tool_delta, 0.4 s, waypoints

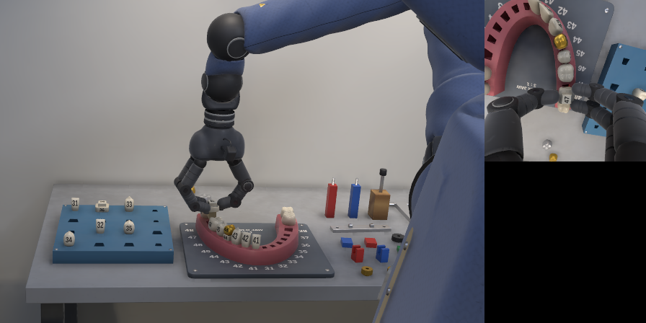R -23 549 1432, -1 100 0, -95 -1 -30, 18, tips 0 -21 158, 15 19 160, -15 20 160. Base. Camera 1420, 2 30 95, 100 -7 0

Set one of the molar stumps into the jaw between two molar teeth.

R499502505500501500485t500503500i500496499m500496499 B500500500
